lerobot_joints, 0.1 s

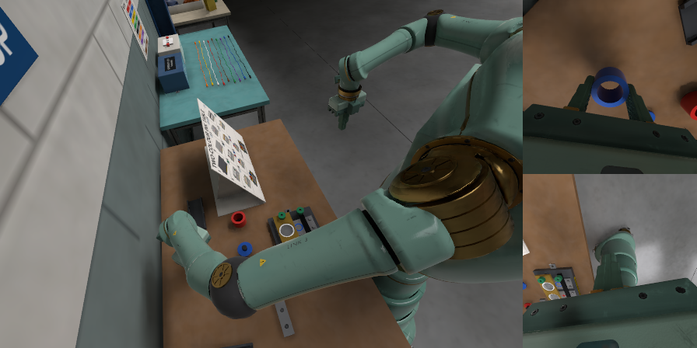R joints 80 41 -94 116 108 -101 127, 376 -156 233, 0 0 -100, -35 -94 0, 0. L joints 48 52 -68 59 96 -77 43, 453 475 56, 0 1 -100, 27 -96 -1, 50. Torso joints 511. Base. Camera 56 500 806, 51 -41 -76, -71 -70 -10
{"right_j1.pos": 79.7, "right_j2.pos": 41.4, "right_j3.pos": -93.6, "right_j4.pos": 116.2, "right_j5.pos": 108.0, "right_j6.pos": -100.9, "right_j7.pos": 127.4, "right_grip.pos": 0, "left_j1.pos": 48.1, "left_j2.pos": 51.6, "left_j3.pos": -68.5, "left_j4.pos": 58.7, "left_j5.pos": 95.6, "left_j6.pos": -76.8, "left_j7.pos": 42.9, "left_grip.pos": 45, "t1.pos": 511.3, "forward.pos": 0.0, "left.pos": 0.0, "turn_left.pos": 0.0}

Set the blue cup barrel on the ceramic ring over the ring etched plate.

{"right_j1.pos": 79.6, "right_j2.pos": 41.4, "right_j3.pos": -93.6, "right_j4.pos": 116.2, "right_j5.pos": 108.0, "right_j6.pos": -100.9, "right_j7.pos": 127.4, "right_grip.pos": 0, "left_j1.pos": 49.4, "left_j2.pos": 57.0, "left_j3.pos": -72.2, "left_j4.pos": 74.0, "left_j5.pos": 95.5, "left_j6.pos": -79.0, "left_j7.pos": 55.0, "left_grip.pos": 36, "t1.pos": 511.4, "forward.pos": 0.0, "left.pos": 0.0, "turn_left.pos": 0.0}
